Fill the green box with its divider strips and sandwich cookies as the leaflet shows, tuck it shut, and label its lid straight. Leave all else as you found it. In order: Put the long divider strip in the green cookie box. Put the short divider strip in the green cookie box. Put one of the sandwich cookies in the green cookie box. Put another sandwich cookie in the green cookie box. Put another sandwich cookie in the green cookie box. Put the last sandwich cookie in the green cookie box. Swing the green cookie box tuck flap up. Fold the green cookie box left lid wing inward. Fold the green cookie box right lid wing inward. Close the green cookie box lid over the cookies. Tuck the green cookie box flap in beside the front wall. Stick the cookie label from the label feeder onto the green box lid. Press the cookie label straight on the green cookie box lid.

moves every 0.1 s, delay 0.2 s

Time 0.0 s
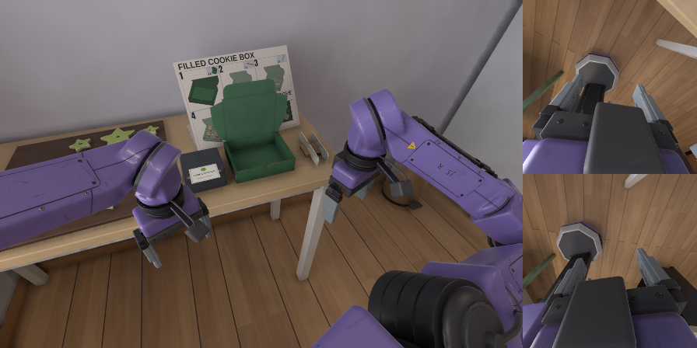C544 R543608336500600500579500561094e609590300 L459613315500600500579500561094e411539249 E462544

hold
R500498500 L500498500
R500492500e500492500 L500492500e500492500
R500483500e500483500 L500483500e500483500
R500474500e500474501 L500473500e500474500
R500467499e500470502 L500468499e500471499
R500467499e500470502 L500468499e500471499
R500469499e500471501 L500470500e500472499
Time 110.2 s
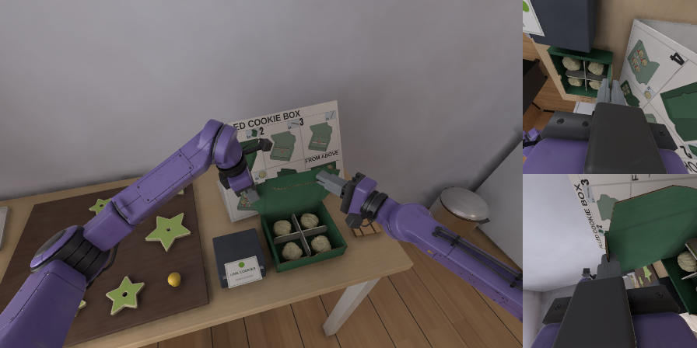C545 R535615363429501570501600499002e619609254 L494631359532594509474500597007e414605303 E505545

R499508501523500506500e467543489
R499507502523500506500e473527498
R498507502523501507500e475521503
R498506503522501507500e475519507
R498505502521501506500e476516509
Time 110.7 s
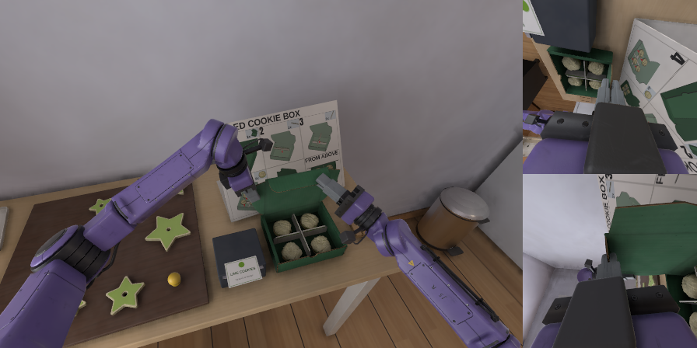C545 R535617363430471565491594533002e605629249 L494631359532594509474500597007e414605303 E505545

R498504502515500504500e482510509
hold
hold
R499501500501501500500
hold
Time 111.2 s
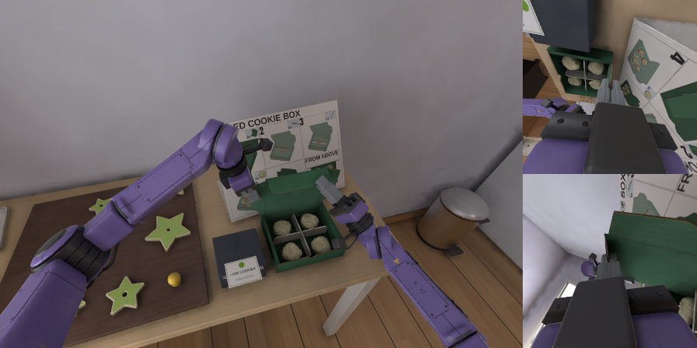C545 R535618364432457559487587548002e599632252 L494631359532594509474500597007e414605303 E505545

hold
R499500501499500500528
R499499500494500499500e511492499
R499498500488500497500
R500497499482500495500e536471499
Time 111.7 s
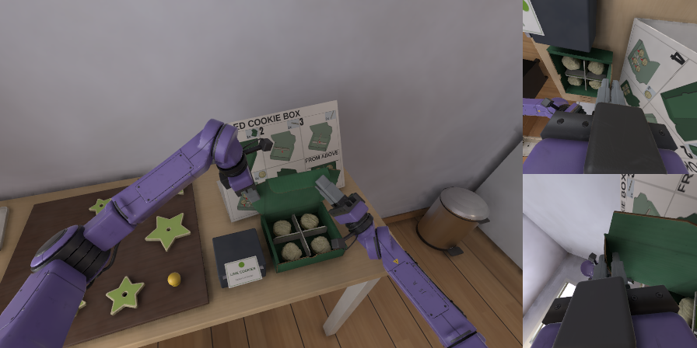C545 R535618364432459561487588546030e600632252 L494631359532594509474500597007e415605303 E505545

R501496498477500493500
R501494497471500492500
R502493496467500491500
R504493495471500492500
R507494495477500493500
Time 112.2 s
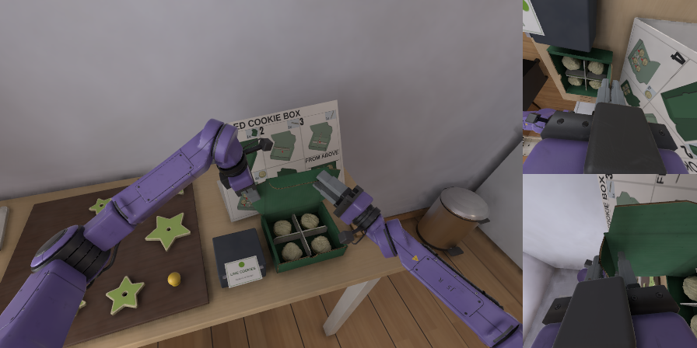C545 R534615363429492570497600508030e616615253 L494631359533594509474500597007e414605303 E505545

R507494495483500495500
R506493496485500496500
R506493496485500496500
R506493496485499496500
R508494496485500495500
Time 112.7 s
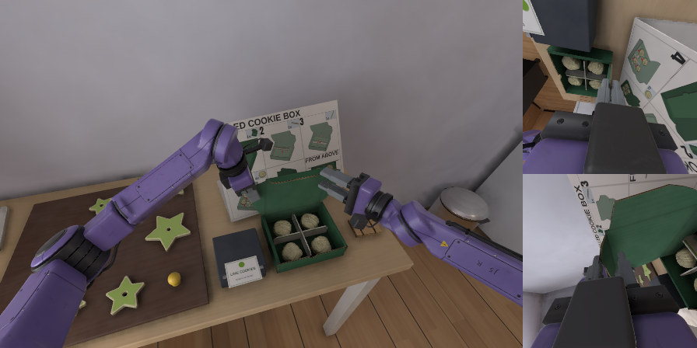C545 R537613361430514570504599484030e626590257 L494631359533594509474500597007e414605303 E505545

R508494495486500495500
R509494496486500495500e496444504
R509494496486500496500
R510495499483500494500
R515498505476501491500
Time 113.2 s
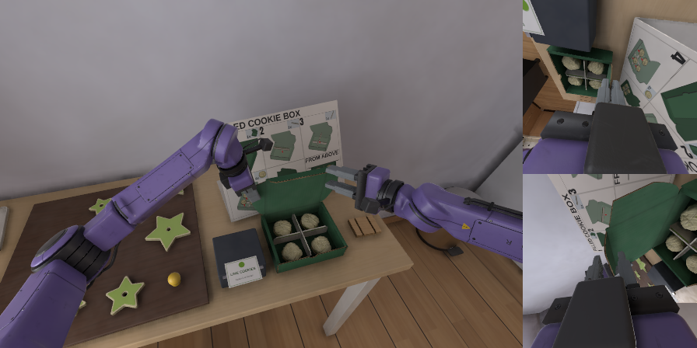C545 R540610359431532565510593464030e626566259 L494631359533594509474500597007e415605303 E505545

R523499513469502487500e449411522
R528501519464504484500e433418529
R528502522463505483500e426439536
R523505523462504483500
R517509523462504484500
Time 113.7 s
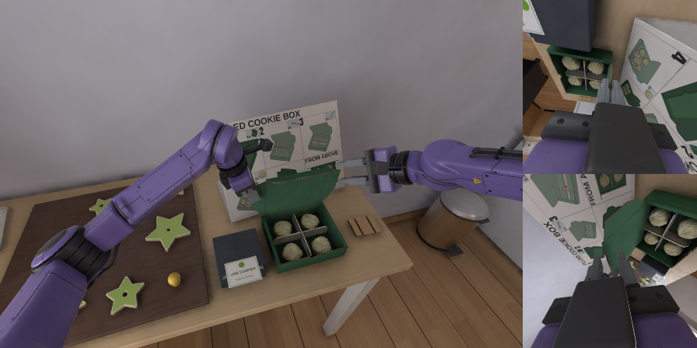C545 R551611365443571542522562424030e606534269 L494631359533594509474500597007e415605303 E505545

R510513523462503484500
R504518521464503484500
R499524517469502486500
R493531511476502489500
R489536504486501494500
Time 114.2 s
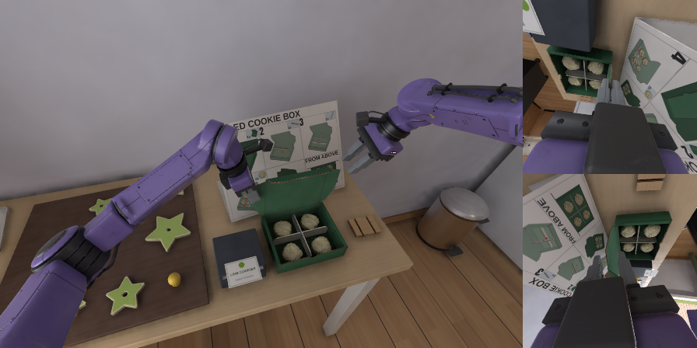C545 R556617374464593499526510404030e578541291 L494631359533594509474500597007e415605303 E505545

R487537499
R488532497
R490525497500500500497
R494515499
R497507500500500500497
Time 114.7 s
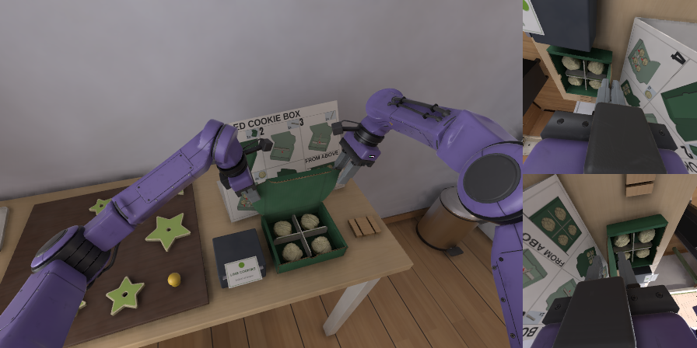C545 R551631374467594491525500403027e571554298 L494631359533594509474500597006e414605303 E505545

hold
R500500500500500500497
hold
R500500499500500500497
hold
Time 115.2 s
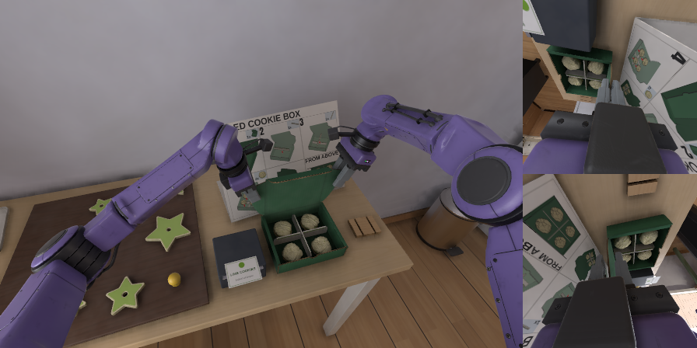C545 R551632374467594491525500403021e571555299 L494631359533594509474500597006e414605303 E505545

R500499500500500500497
hold
R500500500500500500497
hold
R500500500500500500497
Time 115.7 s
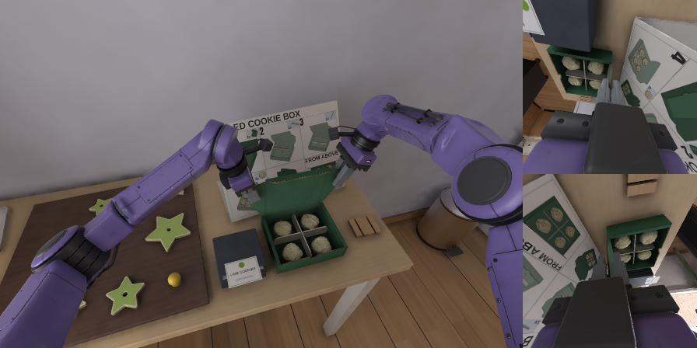C545 R551632374467594491525500403012e571555298 L494631359533594509474500597006e414605303 E505545

hold
R500500500500500500497
hold
hold
hold
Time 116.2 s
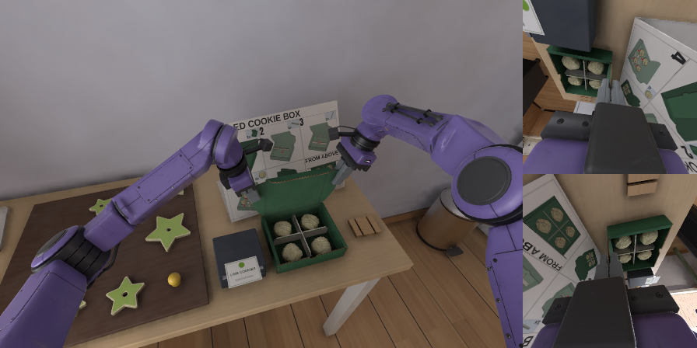C545 R551631374467594492525500403006e571554299 L494631359533594509474500597006e414605303 E505545

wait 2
R500500498500504500500 L500500499500495500500
R500500497500510500500 L501500497500490500500
R500500495500517500500 L501500496500483500500
R500500493500521500500 L502500494500479500500
R500500492500523501500 L503500494501476500500e502510496
R500500492501524501500 L504500493502476500500e503511496
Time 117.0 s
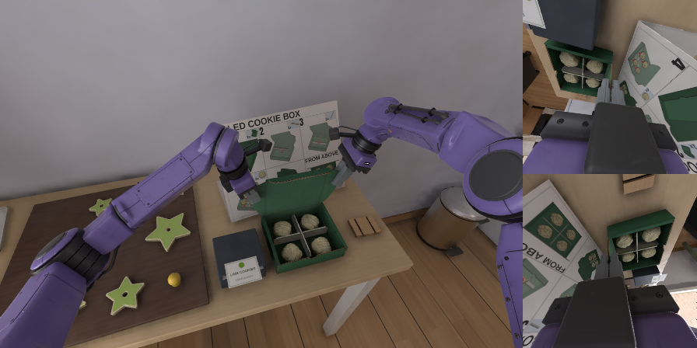C545 R551631372466594498506500400006e572549296 L494631357530594515455500590007e414607302 E505545

R500500491503524501500 L505500492503476500500
R500500490504525501500 L506500492504476500500
R499501490504525502500 L507501492504475501500
R498501490504525502500 L507501492504475501500
R497501490504524502500 L508501492505476500500
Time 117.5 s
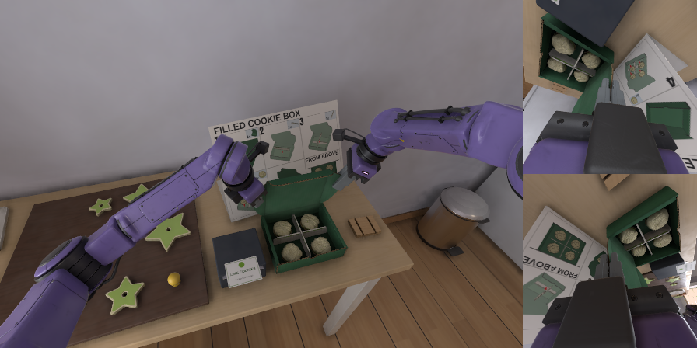C545 R551631369466593513473504404006e573537290 L496631354524593529429496570007e415610300 E505545

R497501490504524503500 L508501492506476500500
R496502490505523503500 L508502492506477500500e512503502
R496502490506523504500 L509502492507477500500
R496502490506523504500 L509502492508477499500
R496502490506523505500 L509503493508477498500
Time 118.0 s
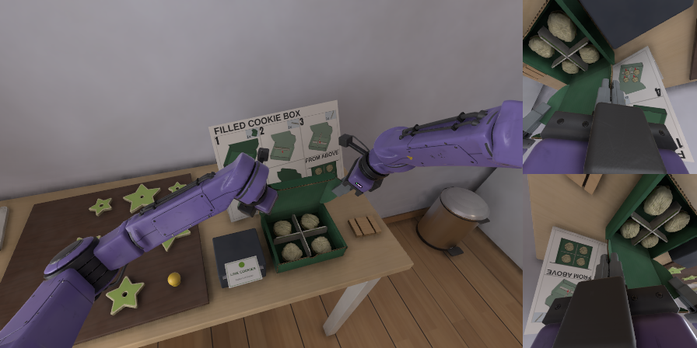C545 R550632364470589534438508422006e572528284 L499632351509589544407492537007e419612301 E505545

R496503490506523506500 L509503493509477498500
R496504490507522506500 L509504493509478498500
R496504490508522507500 L509504493510478497500
R496504490508521508500 L509505493511479497500
R496505490509521509500 L509506493512479497500e519500503
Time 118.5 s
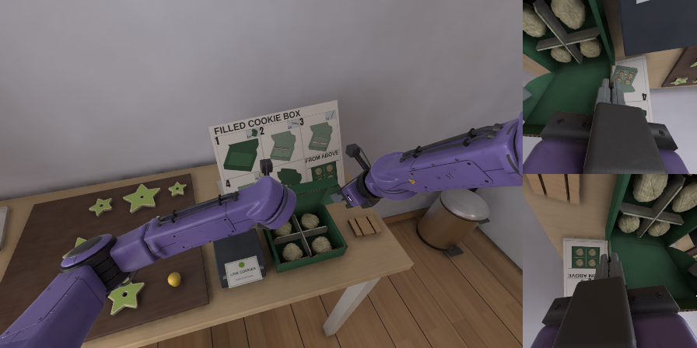C545 R549634360476582552414508449006e576525279 L502634348495582556400493502007e425611303 E505545

R496507490510520510500e548523497 L509507493514480497500
R497508489512518511500e554534498 L509508492516482497500
R497509489514515511500e555543498 L508509491518484498500
R499511488517511510500 L507511490519489500500
R501513488519506509500 L506513489521493502500
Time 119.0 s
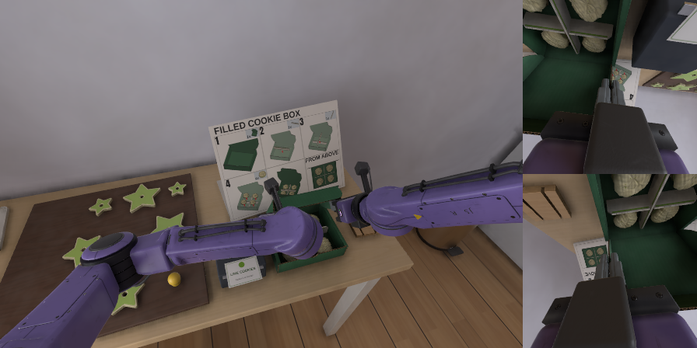C545 R548637355482569570403500475006e597535278 L506637344481568571404501474007e432611304 E505545

R502515489521503508500 L504515489522498504500
R502515490522500507500 L503516489522499506500
R502515492520499505500 L502516491520501506500
R502513493518498503500 L501514493517501506500
R501510495514499502500 L501511495513501505500
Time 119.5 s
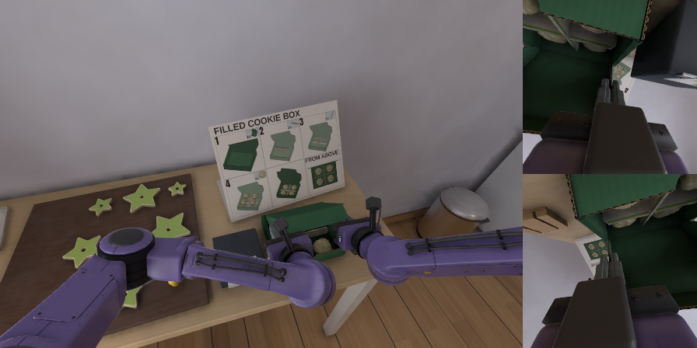C545 R549643351478542588403497477006e613559276 L507643340475542587404504471007e438608305 E505545

R500507496510499502500 L500508497509500504500
R500504498 L500504498505500502500
L500502499
hold
hold
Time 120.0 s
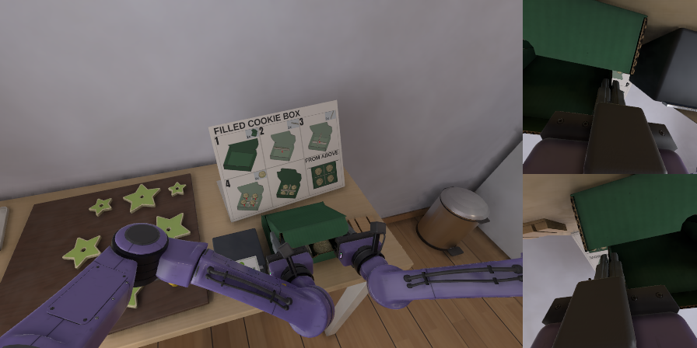C545 R549646350476530592403497476006e615568276 L507646339475531592404503473007e442607306 E505545

R499500500500501500514
hold
hold
hold
R502501495
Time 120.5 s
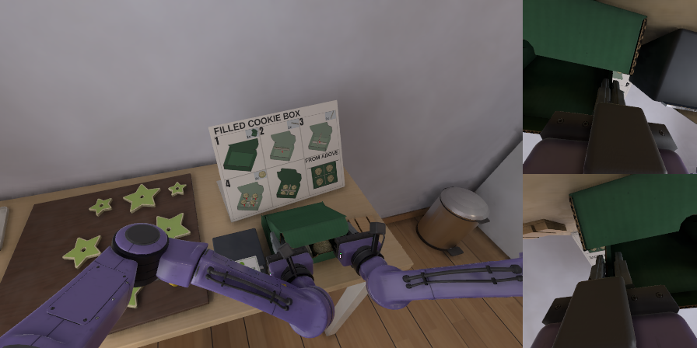C545 R549646350477530592403497477020e615568277 L507646339475531592404503473007e442607306 E505545

R504501487
R509502479497500499500
R514502475493500498500
R522500481484500495500e513473475
R528497492473499492500e502447478
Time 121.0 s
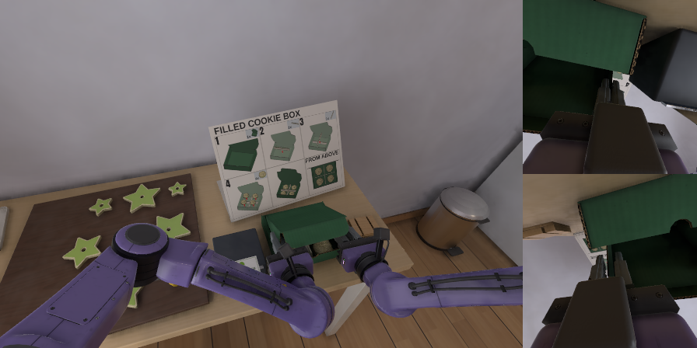C545 R551646344477533591403497477020e618567273 L507646339475531592404503473007e442607306 E505545

R527489504466498491500e474415493
R519479511464498490500e441397507
R510470515465498489516e407392514
R501462516468492487500e383404510
R494458514472483486500e374427505
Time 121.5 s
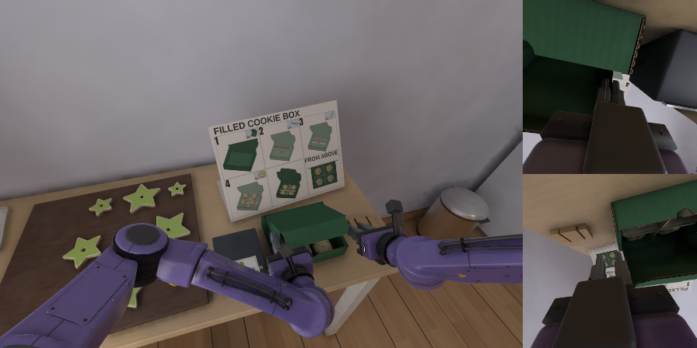C545 R561642344482572567403499474032e605535270 L507646339475531592404503473007e442607306 E505545

R489460509478472485500e397456500
R489467503482464485500
R486478497486460486500
R483484494488458487500
R474491490489457488500
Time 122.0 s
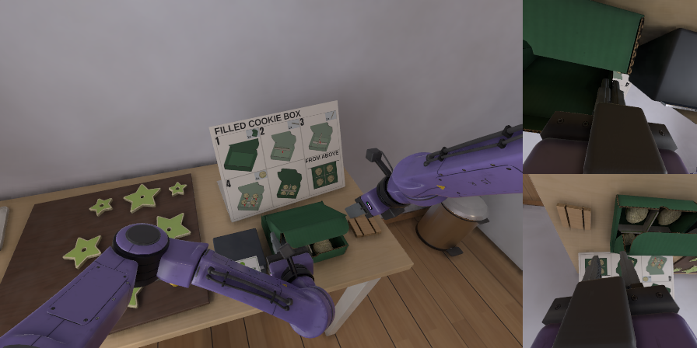C545 R556626347480593530426506433036e569516271 L507646339474531592404502472007e442607306 E505545

R467495488488458488500
R462499486488458488500
R461500486489458488500
R462501485489458488500
R462501486489459489500
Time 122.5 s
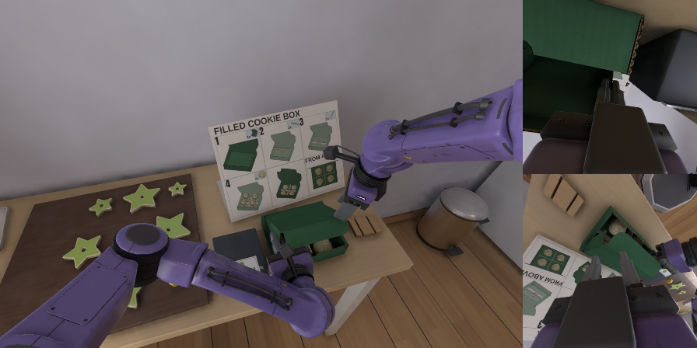C545 R544624342487599505475501403036e559518274 L507646339474531592404502472007e442607306 E505545

R468506487490464490500
R474512490492472493500
R485519492495483495500
R493521495498492498500
R499517497
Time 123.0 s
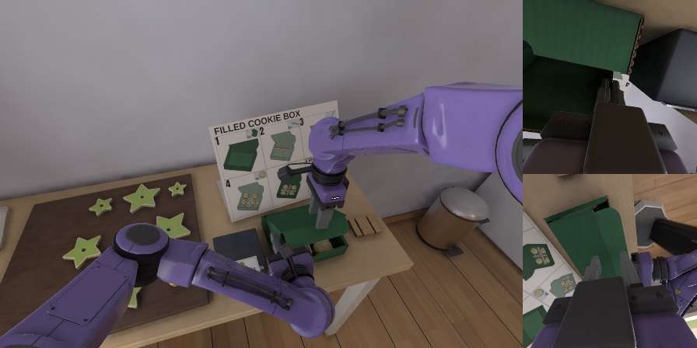C545 R530629337503599488525488404036e549523279 L507646339475531592404502472007e442607306 E505545

hold
hold
hold
L500500500500500500514
hold
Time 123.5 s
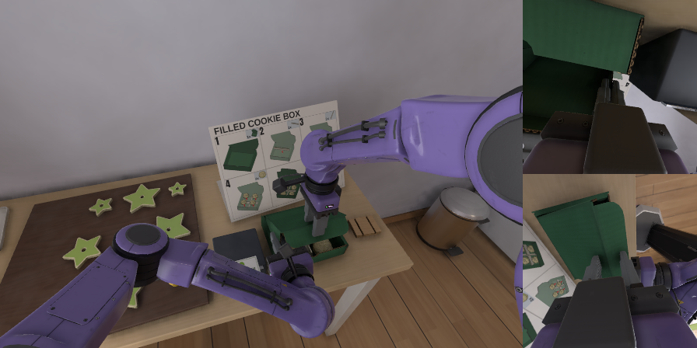C545 R530632336503599488526488404036e548525280 L507646339475531592404502472009e442607306 E505545

hold
L502499494
L505497485e514483506
L509496477e533452514
L508495475e542440513
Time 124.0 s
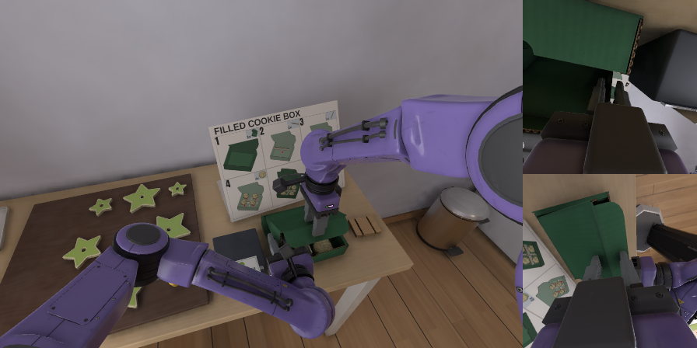C545 R530632336503599488525488404036e548524280 L508646337475531592404502473021e444606306 E505545

L506494475e543442507
L501493473496499499500e527458502
L496492470490499498500e510471502
L484490474479499495500e473488508
L472488483468499492500e435503511
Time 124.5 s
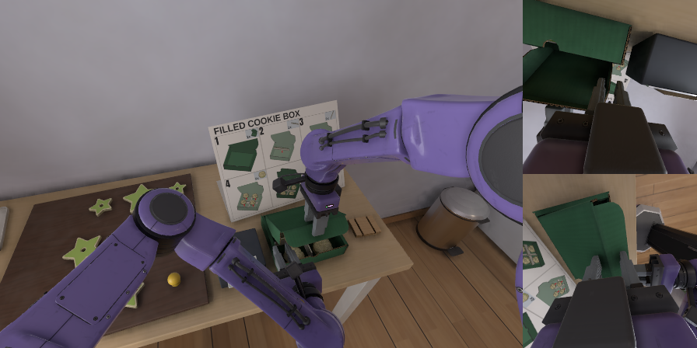C545 R530632336503599488525488404036e548524280 L510643325475534591404503473021e457585310 E505545

L466486503462500490500e409519506
L467486524462502490500e405529495
L470488541466508493500e413534484
L474490548471517495480
L478494545480528498500
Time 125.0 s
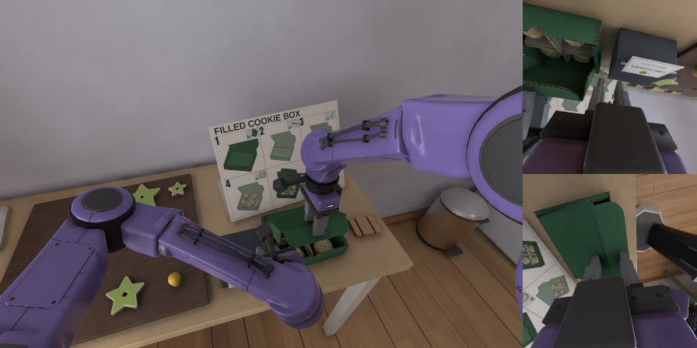C545 R531632336503599488525488404036e548524280 L498638328484576562403500474021e425592310 E505545

L482497538489536500500
L485500531496541500500
L488501526499544500500
L492502526500545500500
L497503527500545500500e479504485
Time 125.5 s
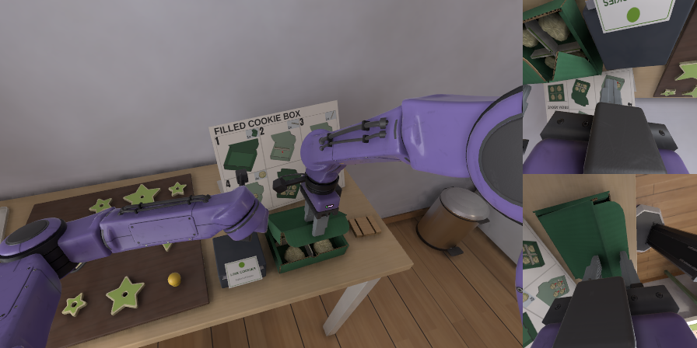C545 R530632336503599488525488404036e548524280 L490636344512588547403499525000e402598300 E505545

L505505531500544500500e494502495
L513507534499544500500e507502504
L523510538499544500500e524500515
L531513540499543500500e539500522
L539520536500535500500
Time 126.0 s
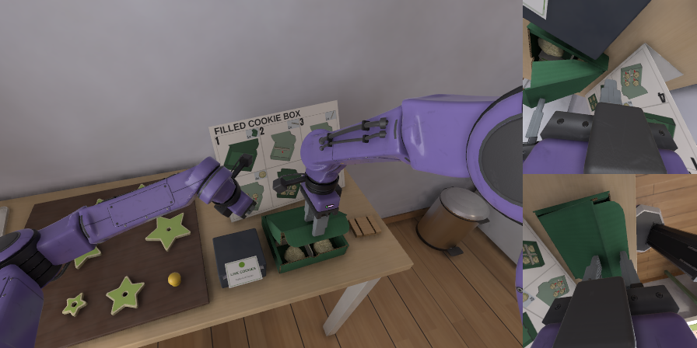C545 R530632336503599488525488404036e548524280 L494639359539588526445500583000e401599299 E505545

L545527530500525500500
L549534522501514500500
L550537516
L545534509
L537528503
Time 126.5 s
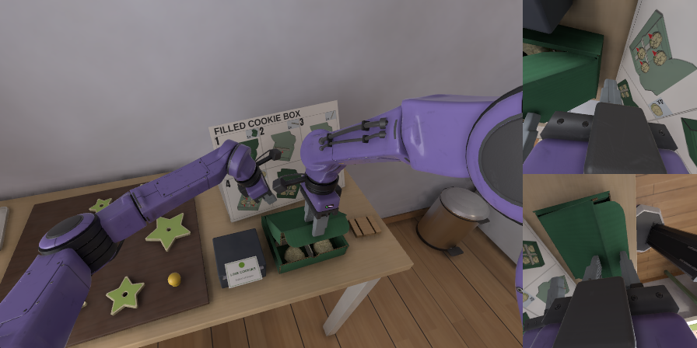C545 R530632336503599488525488404036e548524280 L513652371545588513472501596000e423601307 E505545

L526518497
L518511493
L511505493
L506502495
hold
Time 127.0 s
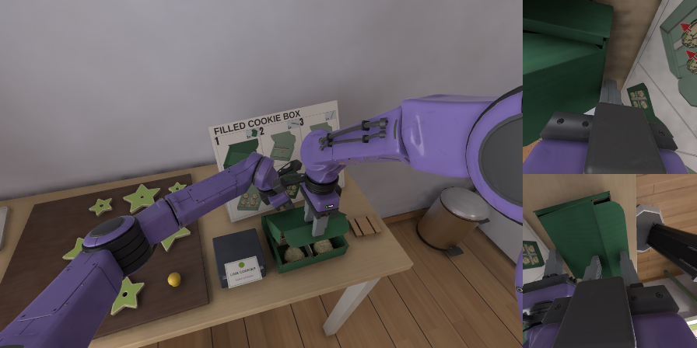C545 R530632336503599488525488404036e548524280 L522658370545588514471500596000e434604307 E505545

hold
hold
R503509499510498503500
R505516497521497506500e509485485
R506522496530497509500
R504522496533498510500
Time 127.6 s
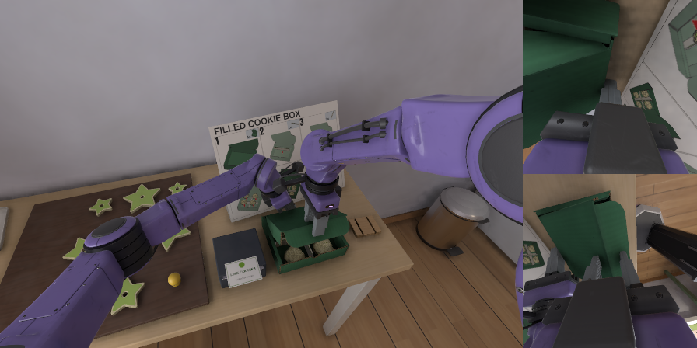C545 R531634336501600498527498404037e549522278 L523658369545588514472500596000e434604307 E505545

R503520497531499509500
R501519499528500508500
R500517502524500507500
R499517504520500506497
R499515503516500505500
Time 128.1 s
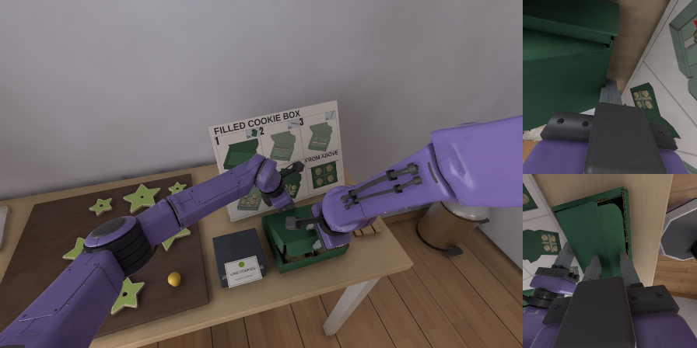C545 R532642335489592537527539412036e550519275 L522658369545588514471500596000e434604308 E505545

R500513501511501503500
R500511501506501502500
R500510500500501500506
R500509500493500498500
R500509500487500496500
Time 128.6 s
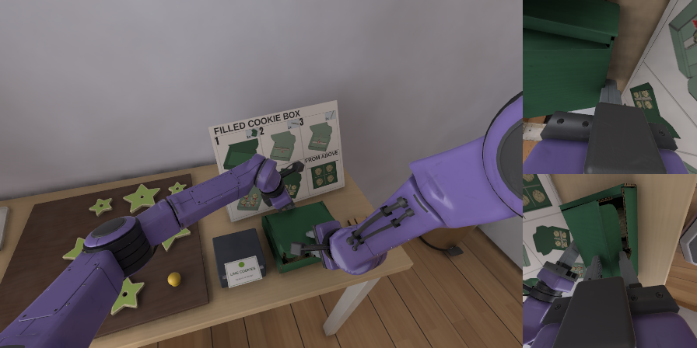C545 R532647334484583554524556421035e548523279 L522658370545588514471500596000e434604308 E505545

R501508499483500495500
R501507498480501494509
R501506498477501494500
R500505497476500493500
R500507498478500494500
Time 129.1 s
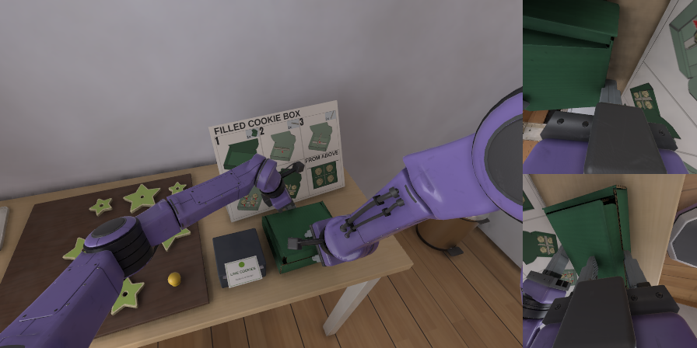C545 R532651333490593536527537411050e548524280 L523658369545588514471500596000e434604307 E505545

R500507499481500494500
R500507500486500496500
R500506501489500497500
R500506500
R500507500
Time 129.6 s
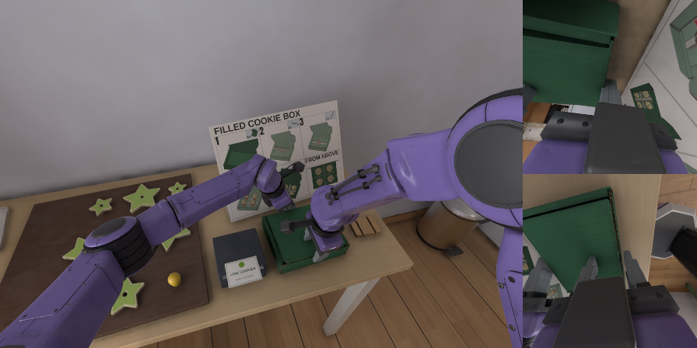C545 R533653333498600508529508405050e547529284 L523658369545588514471500596000e434604307 E505545

R500507500501500500500
R500506501502500500500
R500504500
hold
hold
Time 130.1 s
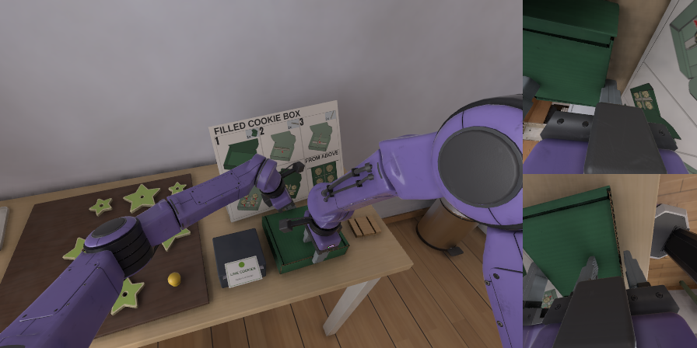C545 R533655333498600506529506404049e546530285 L523658369545588514471500596000e434604308 E505545

R500500500 L498495505
R500495500e505497499 L496487508
R500488500 L493473509
R500482500 L489462505502501501536
R500478500 L478457500510503502500e469487502
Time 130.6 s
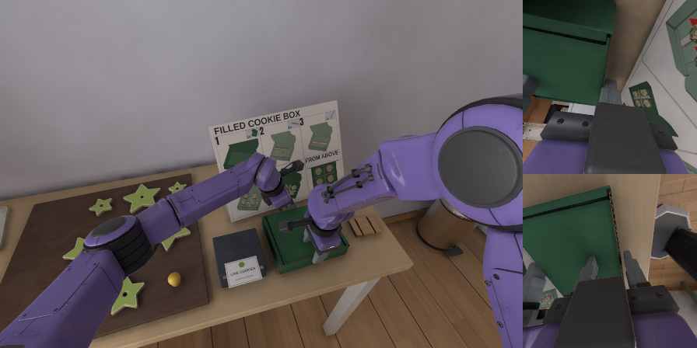C545 R533654333498600506529506404050e547529284 L521655371545588514471500596000e434602308 E505545

R501478501 L469461496517505504500e456488498
R501484502 L474475496515504503500e460483498
R500492502 L486488498509503502500e475472502
Le492465507
Le497462507
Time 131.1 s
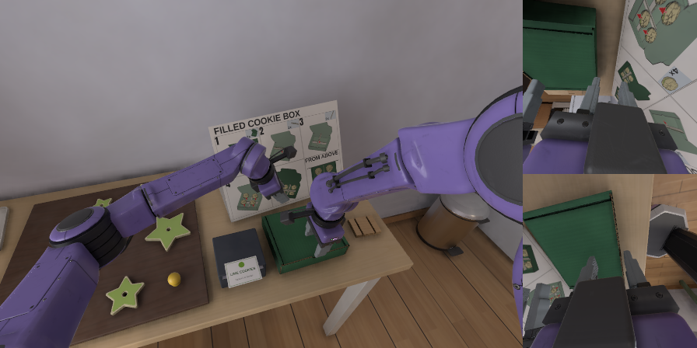C545 R533646333499600506529506404050e549525281 L513641371543586526476483596036e420594309 E505545

Le500461506
Le501461504
Re499500500 Le505461503
R500498501500500500466 L496498499502500500500e503461501
R503493506 L482492498512503503500e488458495
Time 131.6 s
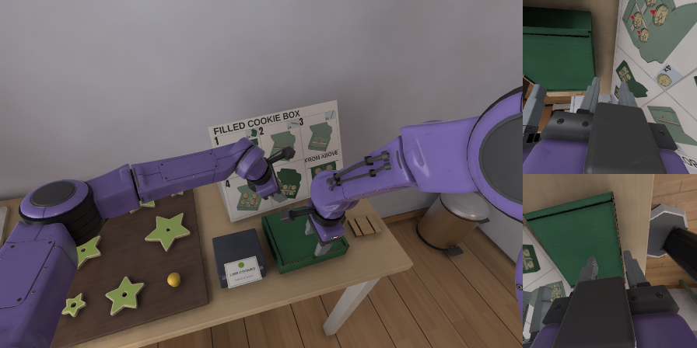C545 R533646334498600506529506404050e549525281 L512641371543586527477482596036e420578311 E505545

R506487513499500500500 L464486495524507506500
R508483519 L450481489533511508500
R509483523498500499500 L445481483536514507500
R509485525498500499500 L445485475535518506500
R510487527 L446491469533521506500
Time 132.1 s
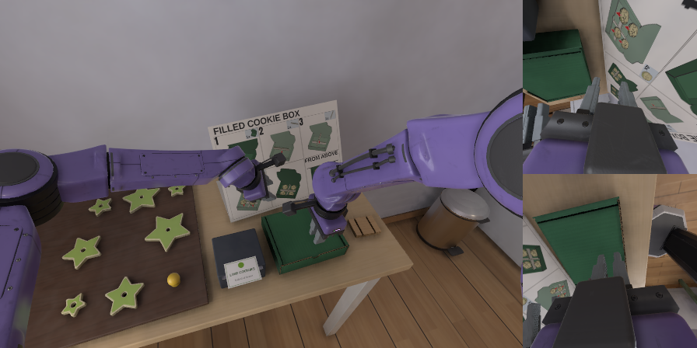C545 R535642338498600505529505404016e551525281 L500636369540579547487454588036e405562305 E505545

R511487527498500500500 L448498461529524505500
R511487527498500500500 L450502455526525505500
R510488524498499499500 L451506450523527504500
R508490520499499499500 L455508450521526504500
R506493513 L468507461516520503500
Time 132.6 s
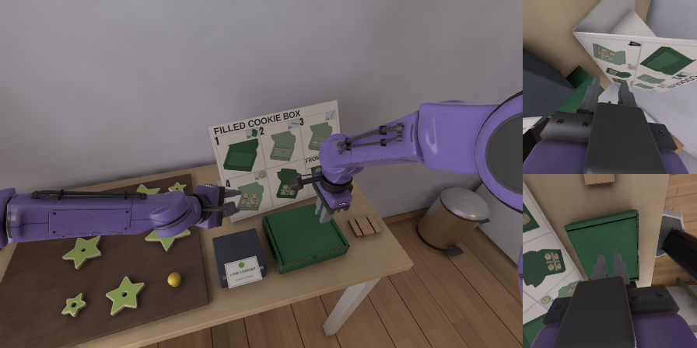C545 R540635351499600501529501404016e554529285 L475634351556555562519419555036e377569280 E505545

R503496507 L483506474510513501500
R502499504 L494504486505508500500
R502500502 L497504490503506500500
R501500502 L497503491503505500500
R500499501 L496503490503504500500
